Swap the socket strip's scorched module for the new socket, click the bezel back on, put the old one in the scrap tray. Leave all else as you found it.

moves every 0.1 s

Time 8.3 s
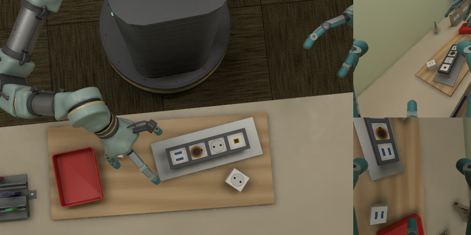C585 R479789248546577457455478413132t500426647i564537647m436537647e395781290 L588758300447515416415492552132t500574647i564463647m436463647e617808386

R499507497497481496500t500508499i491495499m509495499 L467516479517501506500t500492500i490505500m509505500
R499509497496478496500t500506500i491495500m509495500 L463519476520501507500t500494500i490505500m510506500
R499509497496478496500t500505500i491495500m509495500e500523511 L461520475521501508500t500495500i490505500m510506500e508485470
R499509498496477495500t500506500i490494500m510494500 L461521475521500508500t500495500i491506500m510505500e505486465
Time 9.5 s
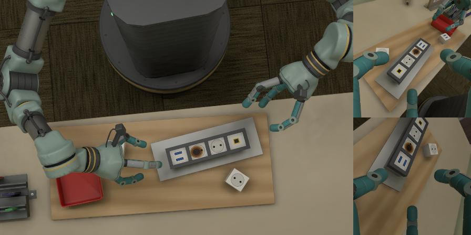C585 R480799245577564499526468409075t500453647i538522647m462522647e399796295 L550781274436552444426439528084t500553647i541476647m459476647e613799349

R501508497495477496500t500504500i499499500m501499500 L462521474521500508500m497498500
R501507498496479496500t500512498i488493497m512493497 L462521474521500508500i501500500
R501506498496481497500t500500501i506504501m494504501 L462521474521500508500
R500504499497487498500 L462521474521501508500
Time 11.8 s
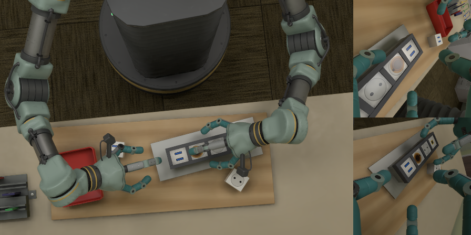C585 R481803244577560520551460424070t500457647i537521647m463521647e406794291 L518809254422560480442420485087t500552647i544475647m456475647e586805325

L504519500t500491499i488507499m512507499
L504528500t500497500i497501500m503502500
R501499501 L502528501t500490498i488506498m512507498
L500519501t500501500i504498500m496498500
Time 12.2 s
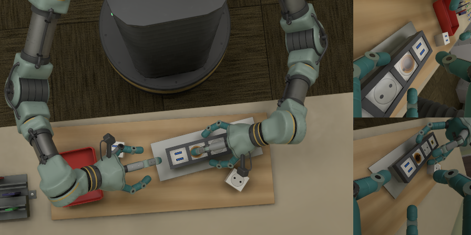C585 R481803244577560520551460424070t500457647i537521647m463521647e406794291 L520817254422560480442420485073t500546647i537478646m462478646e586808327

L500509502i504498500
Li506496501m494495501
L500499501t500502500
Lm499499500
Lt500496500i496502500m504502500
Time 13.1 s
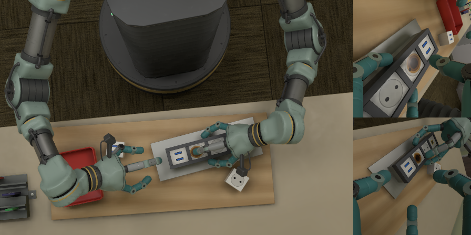C585 R481803244577560520551460424070t500457647i537521647m463521647e406794290 L520819254423560480442420485062t500535647i535480647m464480647e586809328

Lt500491497i482510494m518510494
Lt500480491i468518485m532518485
Lt500472487i460522477m540522477
Lt500481490m540520478
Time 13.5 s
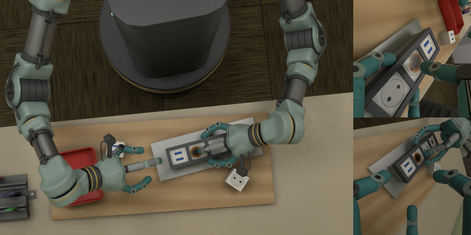C585 R481803244577560520551460424070t500457647i537521647m463521647e406794290 L520820254423560480442420484044t500516639i533486646m466486646e586810328

Lt500494498i463516481m538516481
Lt500522511i496498501m507497501
Li494495502m508496502
Li492495501m510496501
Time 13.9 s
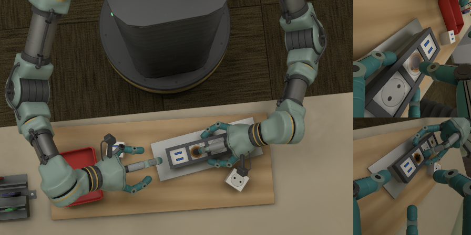C585 R481803244577560520551460424070t500457647i537521647m463521647e406794291 L520820254423560480442420484047t500520642i534486647m465485646e586810328

Li490499500m512500500
Lt500502501i488501499m513502499
Li487503498m514503498
Li486504497m515504497
L499497501i485504496m517505496
L499494501i483505496m518505496
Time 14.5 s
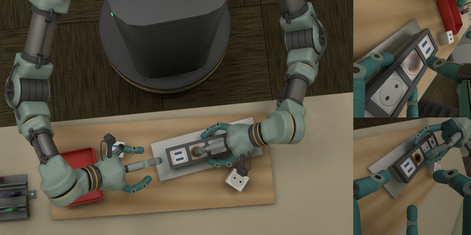C585 R481803244577560520551460424070t500457647i537521647m463521647e406794291 L520819254423560480442420485058t500532647i534481648m465481649e586809328

L499491501i482505495m519506495
L499488501i481506495m520507494
L499485501i480508494m521509493
L500481501i479510494m522511493
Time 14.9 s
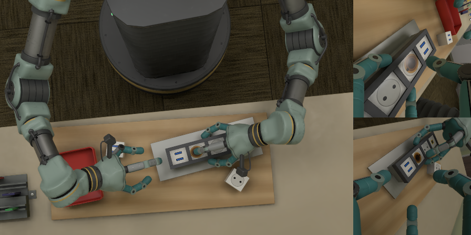C585 R481803244577560520551460424070t500457647i537521647m463521647e406794291 L519817253422560480442420485059t500532647i534479648m466480648e586808327

L501480502i478510493m523510492e499493492
L499482501i477509493m524509492
L499487501i475508492m525508492
Li474506492m526506492
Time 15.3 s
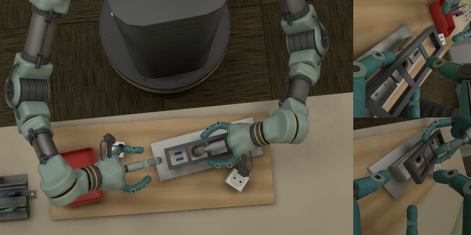C585 R481803244577560520551460424070t500457647i537521647m463521647e406794290 L519810254422560480442420485055t500532647i535485647m467486647e586806325

Li473506491m526506492
Li472506491m527505492
Li471506490m528505491
L500499501i470506490
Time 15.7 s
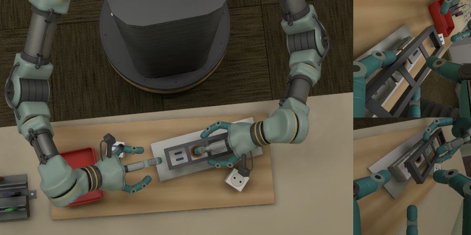C585 R481803244577560520551460424070t500457647i537521647m463521647e406794290 L519810254422560480442420485054t500532647i534486647m467487647e586806325

Lm529505491
Li469505490m530505491
L500499501i468505489m531504490
L500499501i467505489m532504490
Li466505488m533504489
Li465505488m534504489
Li464505487m534504488
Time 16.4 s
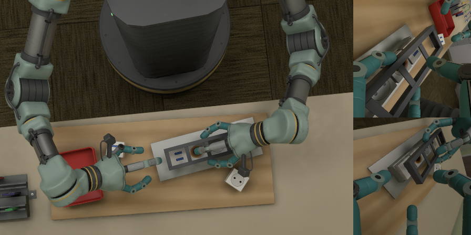C585 R481803244577560520551460424070t500457647i537521647m463521647e406794290 L519810254422560480442420485054t500532647i534486647m467486647e586806325

Li463505487m535504488
L506496504500500498500t500502500i464504487m534502488
L516492510500500496500i464503486m535502488
L530488517500500495500t500502500i463503486
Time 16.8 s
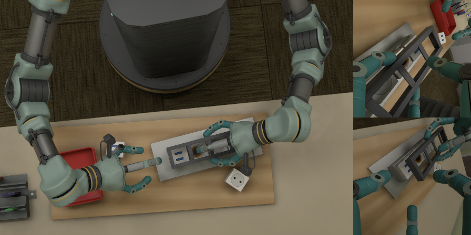C585 R481803244577560520551460424070t500457647i537521647m463521647e406794290 L521810255424561480441421485055t500533647i534485647m466486647e588805326

L541487524501501495500m536501487
R509499504 L549488528501501496500i462503485
R523500508500500499500 L552492530i462502485m537501486e535491528
R541501512 L553495530500500499500i461502484m538502485e533495532
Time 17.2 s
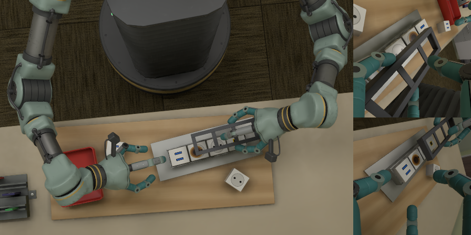C585 R485803245578560520551460424070t500457647i537521647m463521647e407795290 L539806264427565480436424485057t500534647i533483647m466483647e600801333

R555501515501500498500 L553497531m539502485e531495534
R563502517 L553497530i461504483m540503484e531492535
R566502518500500498500 L553497530i460504483e530490536
R558508517500500498500 L549497528m541505483e527488533
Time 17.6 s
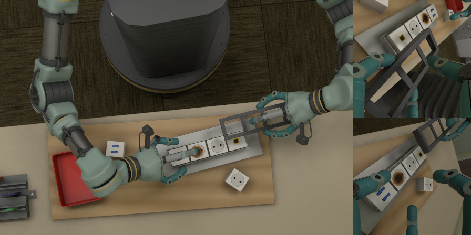C585 R504804249578558521550460424070t500457647i537521647m463521647e420799289 L555806273427565480437424485058t500534647i533482647m466481647e612799346

R543518513 L543498525e522489529
R525521508 L531498519i459505482m542506482
R510515504 L516498511
Li458506481m543506481
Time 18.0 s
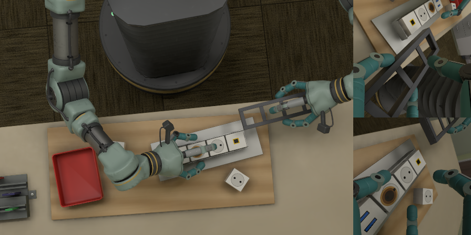C585 R516810253579557521550459423070t500457647i537521647m463521647e429804291 L568805280427565480437424485058t500534647i533482647m466481647e618796355

L499498501
R499499501 Li457506481
Lm544507481
hold
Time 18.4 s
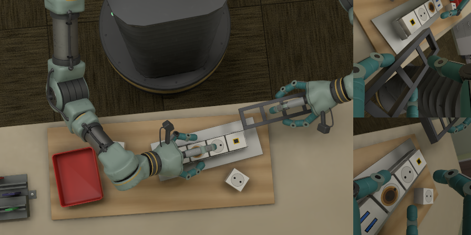C585 R516811253579557521550459423070t500457647i537521647m463521647e429804291 L568805280427565480437424485058t500534647i533482647m466481647e618796355

Li456506480m544507480
R498498501 L498498501
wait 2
R498499501 Lm545506480
R498504501500500499500t500503500i497498500m503498500
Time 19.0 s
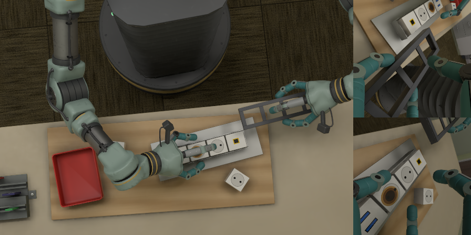C585 R516811253579557521550459423070t500457647i537521647m463521647e429804291 L568805280427565480437424485058t500534647i533482647m466481647e618796355

R497513501t500506499i493496499m507496499
R497521501t500502500i497499500m503499500e505513509 Li456505480
R498523501i500501500m500500501
R499519501i502501500m498501500
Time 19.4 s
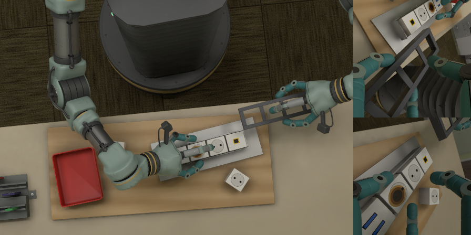C585 R515817253580557521549459423062t500460647i533520646m467519647e429808293 L568805280427565480437424485058t500534647i533481647m466481647e618796355

R499511501
Ri501500500
hold
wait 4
R498498500 Lm545506480
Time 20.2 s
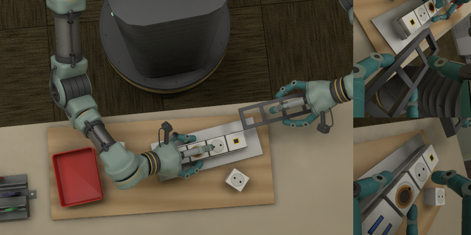C585 R515820253580557521550459423064t500460647i535520646m465520646e430809295 L568805280427565480437424485058t500534647i533481647m466481647e618796355

hold
hold
R499498501
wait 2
Rt500509500i493496500m507496500
Rt500512500i490494500m510494500 Li455505480
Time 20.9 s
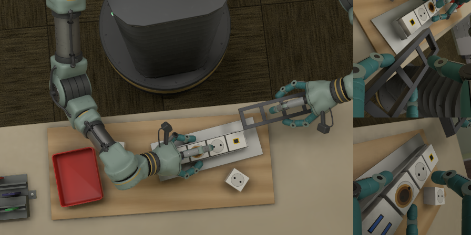C585 R515820252580557521550459423064t500460647i535520646m465520646e429809294 L568805280427565480437424485058t500534647i533481647m466481647e618796355

Rt500512500i490494500m510494500
Rt500502499i497498499m502499499
Rt500509496i491495496m511493496
Rt500517492i483490491m520487490
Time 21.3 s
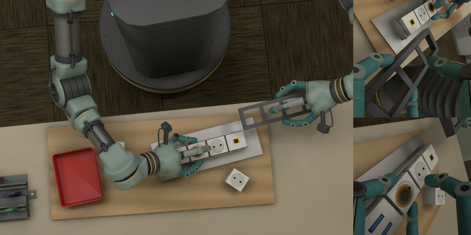C585 R515820253580557521550459423048t500467647i525515646m471517647e429809294 L568805280427565480437424485058t500534647i533481647m466481647e618796355

Rt500520492i480488490m524485488 Lm545505480
Rt500522492i484491492m525483488
Ri492495497
Ri498499500m523481488
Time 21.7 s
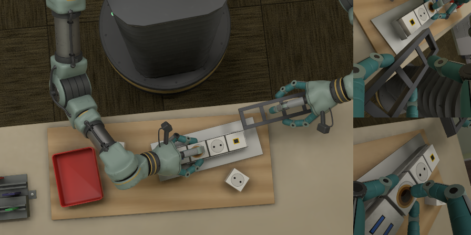C585 R515820253579557521550459423029t500470646i505503636m475519646e429809295 L568805280427565480437424485058t500534647i533481647m466480647e618796355

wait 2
R500494500499500499500
R500492500m522479488
R500489500
R500487500
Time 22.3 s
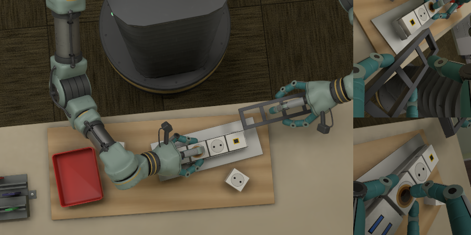C585 R515819253579557521549459423029t500470646i505503637m474518646e429809294 L568805279427565480437424485058t500534647i533481647m466480647e618796355

R499486500
R499486501
R498485501
R498485501
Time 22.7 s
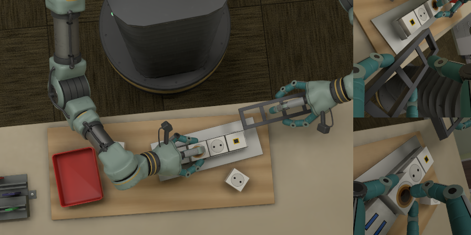C585 R515816253580557521549459423029t500470646i505503637m473517646e429808293 L568805280427565480437424485058t500534647i533481647m466480647e618796355

R498486500
R498486500
R498482500
R498482501m518475488
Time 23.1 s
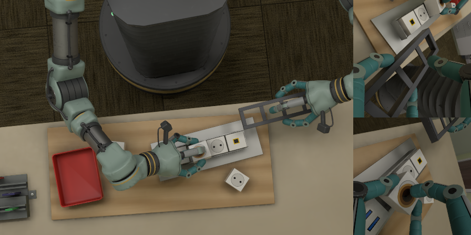C585 R515810252580556521549458423027t500470646i505503637m479521645e428805292 L568805280427565480437424485058t500534647i533481647m466480647e618796355

R499486501m515474488
Rt500519492i501501501m514473489
hold
Rm513474489
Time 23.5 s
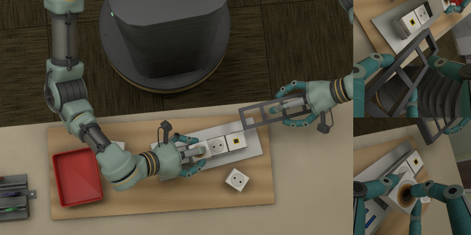C585 R515808252580557521549459423028t500470646i506503637m478520646e428803290 L568805280427565480437424485058t500534647i533481647m466480647e618796355

hold
R497498501m512474489
R488491499500501500500t501517494i503501502m510475491
R475485496500502500500t501516494i504502502m509476492e485494498
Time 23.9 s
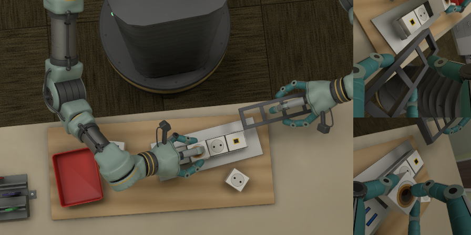C585 R514807252580557520549459423030t500470646i507504638m475518646e427803290 L568805280427565480437424485058t500534647i533481647m466480647e618796355

R458486492500503500500t501515495i505503503m509477493e473494501
R444493490500503500500t501514495m510479493
R435499488500503500500t501514495i503502501m511481493
R433500487500504499500i502501501m512483493 Lm545506480
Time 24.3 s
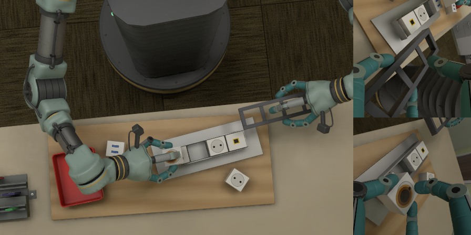C585 R495805248581557517546459421035t500469646i511507641m471516647e415801292 L568805280427565480437424485058t500534647i533481647m466480647e618796355

R433501487500504499500t501513496e460494510
R433501487500504500500t501513496e463493511
R433501487500504500500i501501500e466491510
R433501487500504500500m512484493e468489510
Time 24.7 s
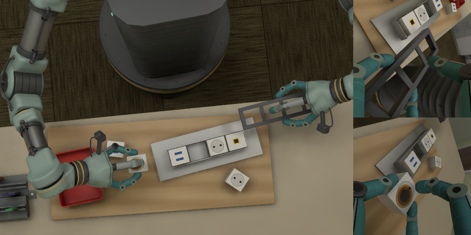C585 R472805243582556513541458419036t500469647i512507641m471516647e401799296 L568805280427565480437424485058t500534647i533481647m466480647e618796355

R433501487500504500500
R434501488500504500500
R434501488500504501500
R435502488500504501500
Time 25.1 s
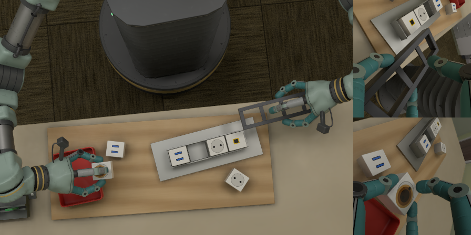C585 R449806239582556509538459417036t500469647i513508641m471516646e390794300 L568805280427565480436424485058t500534647i533481647m466480647e618796355

R442508489500503500500
R453517491500503500500
R471529495
R486536498e510513501
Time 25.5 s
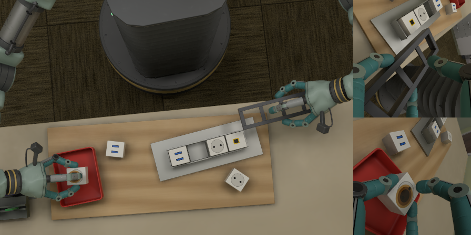C585 R434813236583556507535459416036t500469647i513508641m471516646e385791302 L567805280427565480436424485058t500534647i533481647m466480647e618796355

R496534500
R500526501
R501514502
R501506502
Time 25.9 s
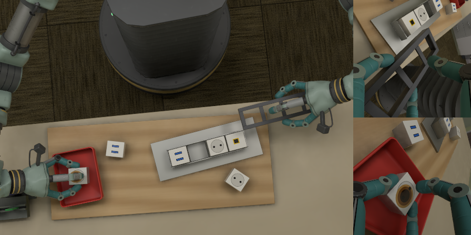C585 R433822236583556507535459416036t500469647i513508641m472517646e388795302 L568805280427565480436424485058t500534647i533481647m466480647e618796355

hold
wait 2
Rt500510497m508488496
Rt500503499m503496499
Rt500499500i501500500m499500500
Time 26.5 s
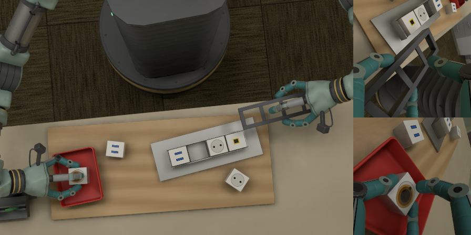C585 R433822236582556506535459416036t500469647i513508641m473517646e388796302 L568805280427565480436424485058t500534647i533481647m466480647e618796355

Rt500498500i502501500m498500500
Rt500496500i503502500m497501500
Rt500496500i504503501m496501500
Rt500491500i515509504m491504500
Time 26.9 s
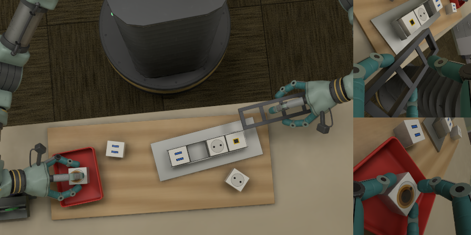C585 R433823236582556507535459416043t500465647i515509641m470519646e388796302 L568805279427565480436424485058t500534647i533481647m466480647e618796355

Rt500494500i517509505m493502501
Ri515508504m497501500
Ri509505502m500499500
Ri505503501
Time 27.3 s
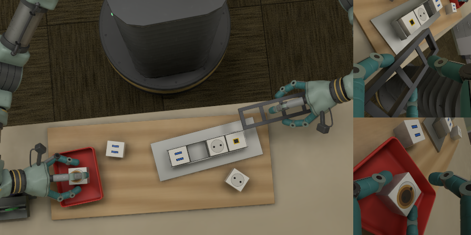C585 R433823236582556507535459416063t500459647i532518646m464521646e388796302 L567805280427565480436424485058t500534647i533481647m466480647e618796355

hold
Ri502501500
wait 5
R501498502
hold
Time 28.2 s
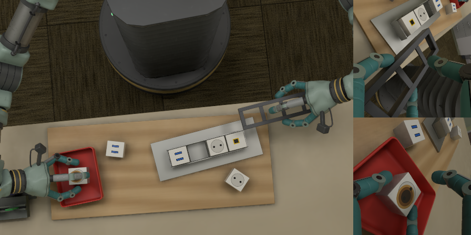C585 R434822236582556507535459416065t500459647i535520646m465520646e388796302 L568805280427565480436424485058t500534647i533481647m466480647e618796355

hold
R500499501
hold
R500496501
R500482501
R504468501
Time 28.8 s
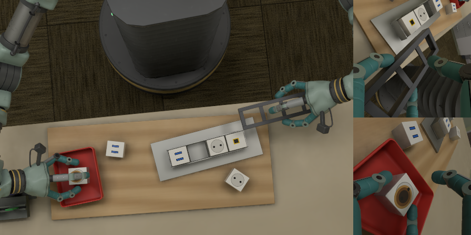C585 R434820236582556507535459416065t500459647i535520646m465520646e388795302 L567805279427565480436424485058t500534647i533481647m466480647e618796355

R519464501500503502500
R538470501501507505500
R556481501501510506500e514510494
R565490500502511507500e522514492
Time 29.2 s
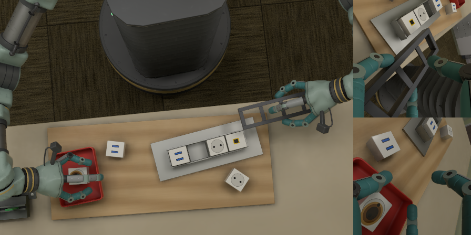C585 R444811235580560502532461413065t500459647i535520646m465520646e387794302 L567805280427565480436424485058t500534647i533481647m466480647e618796355

R569495500502511507500e529514489
R570497499502512507500
R570496500501512507500
R569497500501512508500
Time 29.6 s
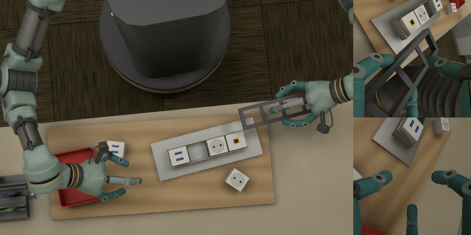C585 R471810234573568492521466408065t500459647i535520646m465520646e397798298 L568805279427565480436424485058t500534647i533481647m466480647e618796355

R569497500502512508500e544502480
R569497499502512508500e549500479
R569498500502512507500e553497479
R569498500501512507500e556493480
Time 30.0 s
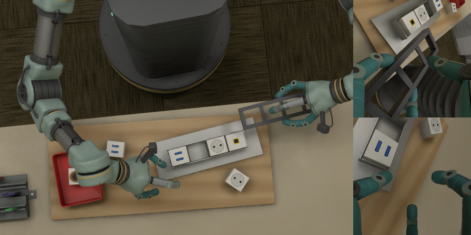C585 R495810233564575484511471405065t500459647i535520646m465520646e412798290 L568805280427565480436424485058t500534647i533481647m466480647e618796355

R569497500501512508500e559490482
R568497499502512508500e564487483
R568497499502512508500
R568498499502512508500
